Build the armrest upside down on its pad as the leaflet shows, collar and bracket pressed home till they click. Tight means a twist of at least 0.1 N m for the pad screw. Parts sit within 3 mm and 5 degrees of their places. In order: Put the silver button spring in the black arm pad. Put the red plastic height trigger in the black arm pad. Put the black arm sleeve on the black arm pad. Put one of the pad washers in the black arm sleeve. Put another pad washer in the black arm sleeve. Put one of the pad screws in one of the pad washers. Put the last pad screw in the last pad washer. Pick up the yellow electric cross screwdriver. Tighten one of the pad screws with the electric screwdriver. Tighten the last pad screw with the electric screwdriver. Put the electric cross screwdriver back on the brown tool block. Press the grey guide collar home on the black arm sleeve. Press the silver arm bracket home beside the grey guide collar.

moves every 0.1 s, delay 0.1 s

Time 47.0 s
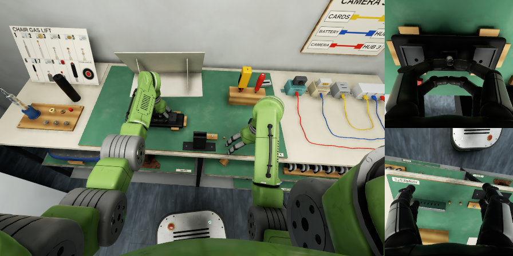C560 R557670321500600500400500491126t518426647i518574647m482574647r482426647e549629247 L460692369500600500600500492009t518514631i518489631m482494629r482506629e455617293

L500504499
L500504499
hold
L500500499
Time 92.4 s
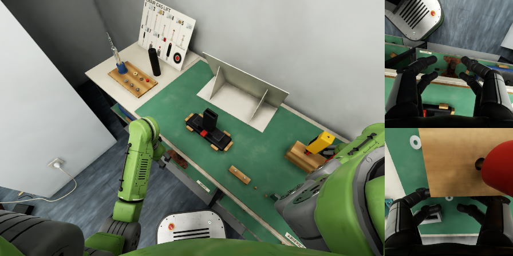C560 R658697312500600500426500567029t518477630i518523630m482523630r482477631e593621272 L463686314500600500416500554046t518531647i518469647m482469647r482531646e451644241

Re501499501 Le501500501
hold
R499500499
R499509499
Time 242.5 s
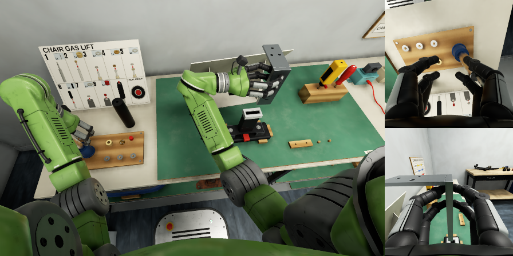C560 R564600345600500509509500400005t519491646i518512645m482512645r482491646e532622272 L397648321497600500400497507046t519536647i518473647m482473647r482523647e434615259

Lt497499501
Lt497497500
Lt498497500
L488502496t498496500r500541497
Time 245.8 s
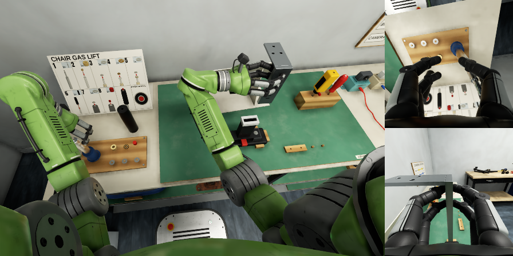C560 R565598345600500509509500400005t519491646i518512645m482512645r482491646e535622273 L398647321498600500400498507032t518525645i518477645m482477645r482574646e436613259

R500477498e500478501 L500478499e499479501
R500476498e500478501 L500477499e500479501
R501477498e500478501 L501478498e500479501
R501477498e500478501 L501477498e500479501
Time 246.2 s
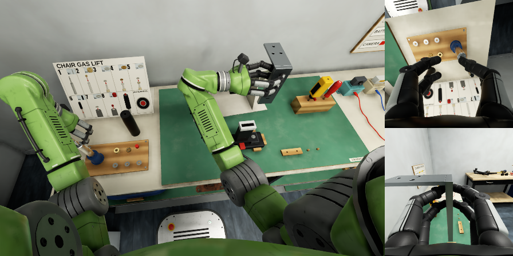C560 R565598345600500509509500400005t519491646i518512645m482512645r482491646e535622273 L398647321498600500400498507032t518525645i518477645m482477645r482574646e436613259

R501477498e500478501 L501478499e500479501
R500479499e500479501 L500480499e499481501
R500483499e500481501 L500484499e500485501
R500489499e500486500 L500490499e500491501
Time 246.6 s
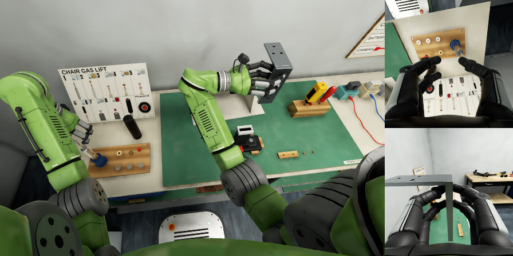C560 R565599345600500509509500400005t519491646i518512645m482512645r482491646e535621273 L398647321498600500400498507032t518525645i518477645m482477645r482574646e436613259

hold
hold
hold
R501498498 L501498498
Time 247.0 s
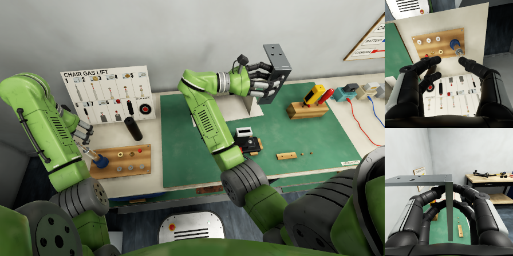C560 R565599345600500509509500400005t519491646i518512645m482512645r482491646e535622272 L398648321498600500400498507032t518525645i518477645m482477645r482574646e436614259

hold
R500502498 L505499500
R498514497 L515499505
R496527496 L526499511e508495501
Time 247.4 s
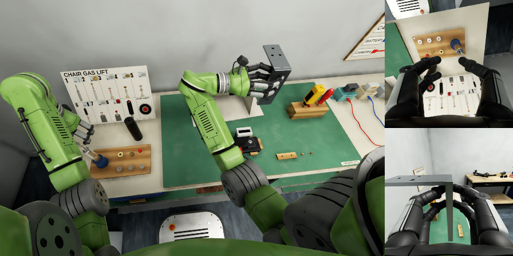C560 R565601345600500509509500400005t519491646i518512645m482512645r482491646e535622272 L400648322498600500400498507032t518525645i518477645m482477645r482574646e437614259

R495536496 L536499515e511492502
R495540496 L541499517e511492504
R495543496 L541499518
R495542495 L538499516
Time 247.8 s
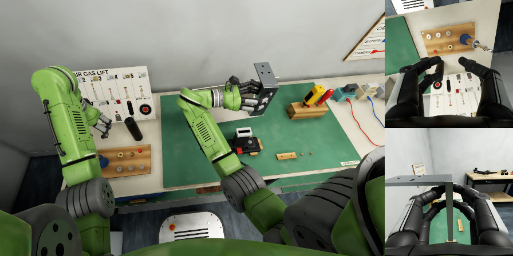C560 R562621343600500509509500400005t519491646i518512645m482512645r482491646e535628269 L418649330497600500400497507032t518525645i518477645m482477645r482574646e442612261

R494542495 L531499513
R494538496 L521499508e505497506
R495530496 L509499502e502495500
R497519497 Le500497499
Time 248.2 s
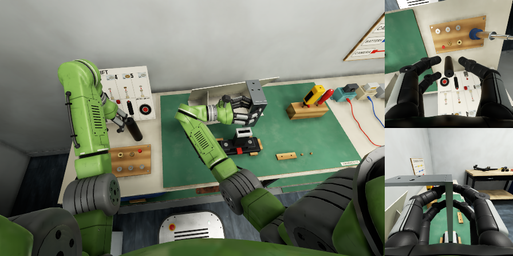C560 R559638342600500509509500400005t519491646i518512645m482512645r482491646e535632269 L427649334497600500400497507032t518525645i518477645m482477645r482574646e444611262

R499508497
R500500498
L500498499
hold
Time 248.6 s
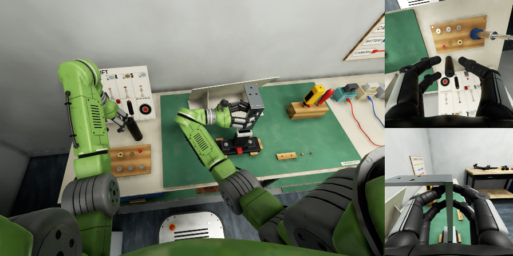C560 R559640342600500509509500400005t519491646i518512645m482512645r482491646e535632269 L427648334498600500400498507032t518525645i518477645m482477645r482574646e445611262

R500498499
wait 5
R500498499
hold
hold
R499507499500499500500 L500499498
R499514500500498499500
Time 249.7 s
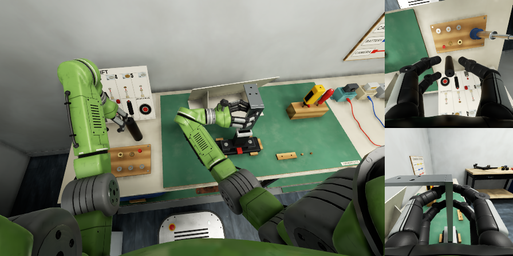C560 R559641342600500509509500400005t519491646i518512645m482512645r482491646e535633269 L427648334498600500400498507032t518525645i518477645m482477645r482574646e444610262

R500513500
R500509500501499500500
R500507499
R500506498
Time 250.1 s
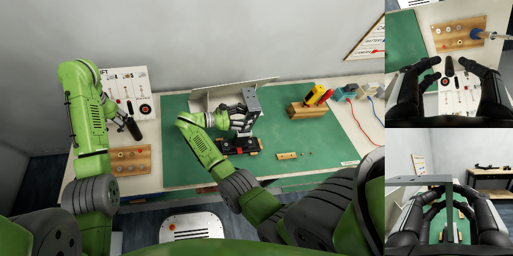C560 R559647343599499511511500401005t519491646i518512645m482512645r482491646e534633269 L427648334498600500400498507032t518525645i518477645m482477645r482574646e445610262

R500503498
hold
hold
R500509499
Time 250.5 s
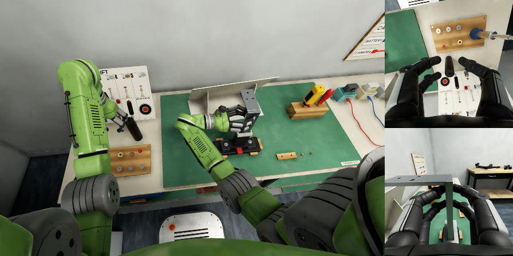C560 R559648343599499511511500401005t519491646i518512645m482512645r482491646e534634270 L427648334498600500400498507032t518525645i518477645m482477645r482574646e445610262

R500519499
R500524498
R500525498
R500524499
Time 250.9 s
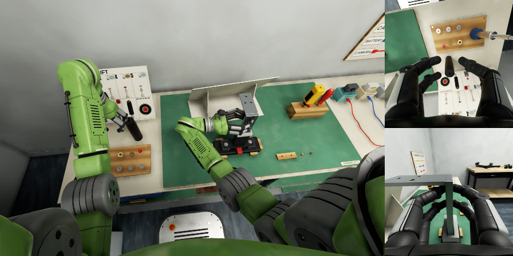C560 R558657342599499511511500401005t519491646i518512645m482512645r482491646e533634272 L427648334498600500400498507032t518525645i518477645m482477645r482574646e444610262

R500521499
R500516498
R500511498
R500505499
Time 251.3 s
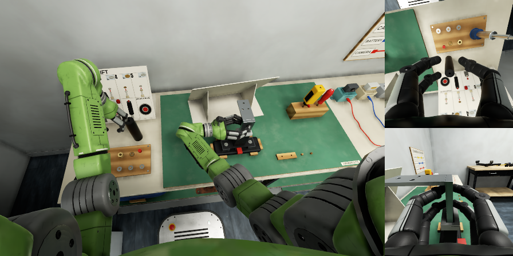C560 R558666342599499511511500401005t519491646i518512645m482512645r482491646e531635274 L427648334498600500400498507032t518525645i518477645m482477645r482574646e445610262

hold
hold
hold
hold
hold
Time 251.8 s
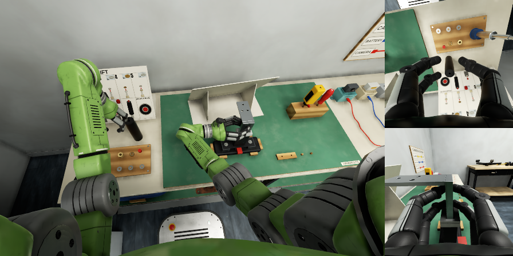C560 R558667343599499512512500401005t519491646i518512645m482512645r482491646e531635275 L427648334498600500400498507032t518525645i518477645m482477645r482574646e445610262

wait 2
R500500498
R500502499
R500505499
R500507498
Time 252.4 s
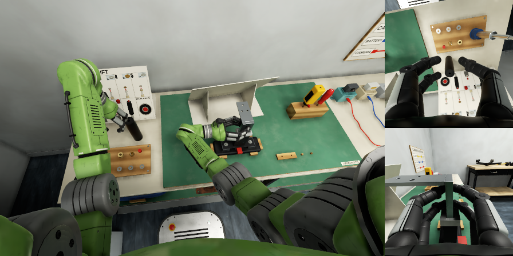C560 R558668343599499512512500401005t519491646i518512645m482512645r482491646e531635275 L427648334498600500400498507032t518525645i518477645m482477645r482574646e444610262

R501509498
R501512498
R501513498t499532478i500456468m500457468r500543466
R501514498
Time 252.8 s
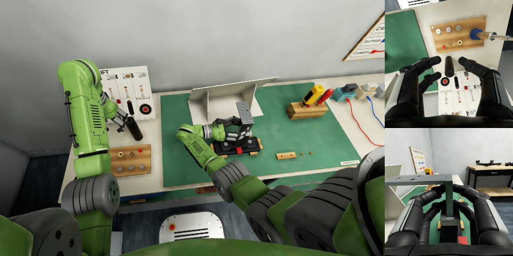C560 R558669344599498512512501401005t519491646i518512646m482512645r482491646e530634278 L427648334498600500400498507032t518525645i518477645m482477645r482574646e445611264

hold
R501513498
R501509498
R501505498
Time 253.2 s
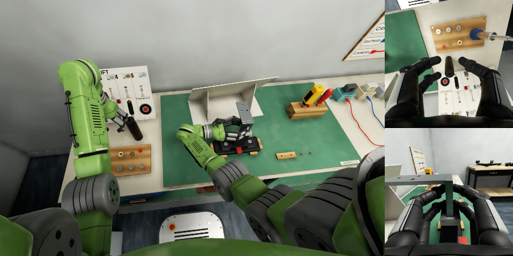C560 R559669344599498512512501401005t519491646i518512646m482512645r482491646e530634279 L427648335498600500400498507032t518525645i518477645m482477645r482574646e445611264

R501502498
R501499498
R500497498
R500496498
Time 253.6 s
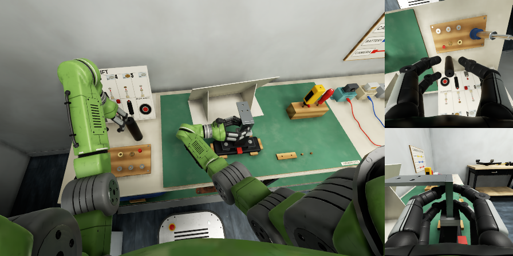C560 R559668343599499512512500401005t518491646i518512646m482512645r482491646e531635275 L427648334498600500400498507032t518525645i518477645m482477645r482574646e445610262

hold
hold
hold
R500499499t500518491i500475487m500475487r500525486
R500500499t501500500i500499500m500499500r500501500
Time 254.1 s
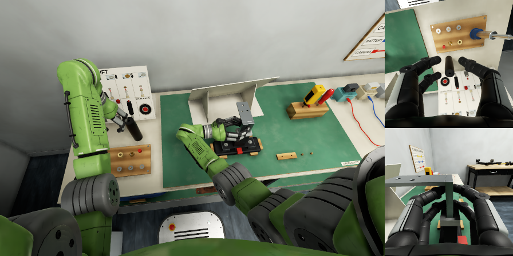C560 R558668342599499512512500401005t518491646i518512646m482512645r482491646e531635274 L427648333498600500400498507032t518525645i518477645m482477645r482574646e444610262

Rt500499500i500501500m500501500r500499500
Rt500499500i500501500m500501500r500499500
Rt500499499i500501499m500501499r500499499
Rt500498499i500501499m500501499r500498499
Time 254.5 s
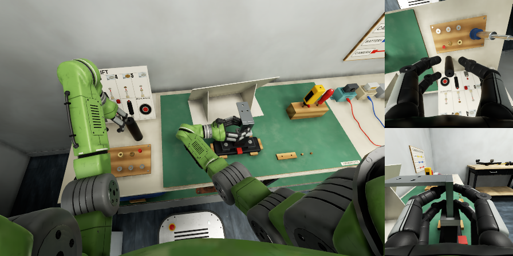C560 R558668343599499512512500401010t518489646i518515646m482515646r482489646e531635276 L427648334498600500400498507032t518525645i518477645m482477645r482574646e445610262

Rt500490500i500508500m500508500r500489500
Rt500487500i500513500m500513500r500486500
Rt500489501m500511501r500488501
Ri500505501m500504501
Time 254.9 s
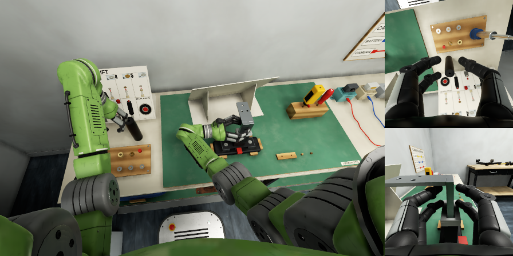C560 R558668343599499512512500401029t518479646i518523646m482524646r482479646e531635276 L427648334498600500400498507032t518525645i518477645m482477645r482574646e445610262

Ri500500501
Rm500498500
R501500499i500498500
R501501499
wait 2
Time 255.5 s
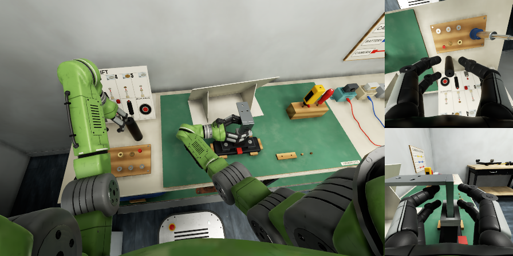C560 R559669343599499512512500401034t518475647i518525647m482525647r482475647e531635276 L427648334498600500400498507032t518525645i518477645m482477645r482574646e445610262

hold
R489499497500496500500t500494500i500505500m500505500r500495500
R478499495500492500500t500489500i500511500m500511500r500489500
R474499494500491500500t500488500i500512500m500513500r500488500
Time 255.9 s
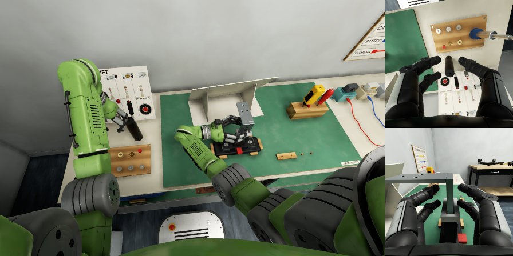C560 R555669342599499516516500401038t518473647i518527647m482527647r482473647e530635274 L427648334498600500400498507032t518525645i518477645m482477645r482574646e445610262

R474498494500492502500m500509500r500491500
R476495495498495508500t500496500m500505500
R478492494496499515500
R472494492494500523500i500501500
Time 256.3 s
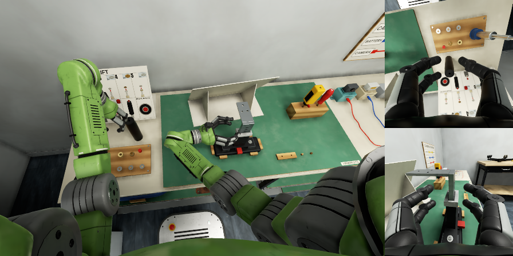C560 R543667340596512525525500403059t518462647i518537647m482538647r482463647e529635268 L427648334498600500400498507032t518525645i518477645m482477645r482574646e445610263

R465499489493500527500
R467501490493501524500
R474502493494501519500
R486502496497501511500
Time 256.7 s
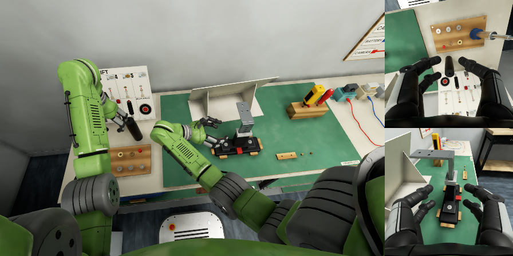C560 R528669337586546523526500403059t518462647i518537647m482538647r482463647e528631267 L427648334498600500400498507032t518525645i518477645m482477645r482574646e445610263

R497500498499501504500
hold
hold
R501500499
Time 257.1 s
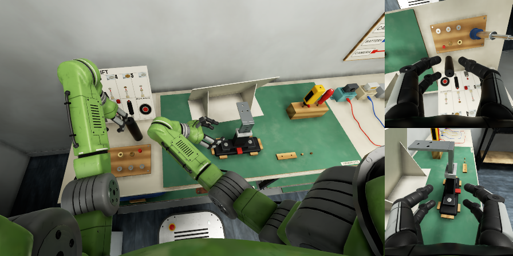C560 R527669336584549522525500403059t518462647i518537647m482538647r482463647e528631267 L427648334498600500400498507032t518525645i518477645m482477645r482574646e445610262

hold
hold
hold
hold
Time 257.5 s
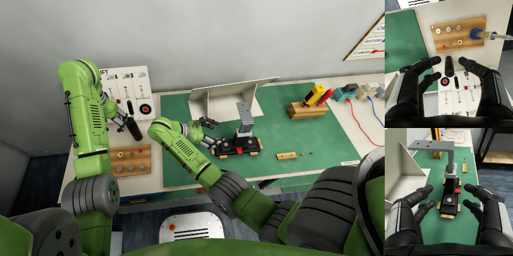C560 R527669336584549522525500403059t518462647i518537647m482538647r482463647e528631267 L427648334498600500400498507032t518525645i518477645m482477645r482574646e445610262

hold
hold
hold
hold
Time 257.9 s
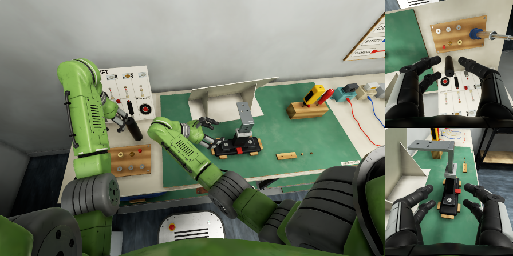C560 R527669336584549522525500403059t518462647i518537647m482538647r482463647e528631267 L427648334498600500400498507032t518525645i518477645m482477645r482574646e445610262

done
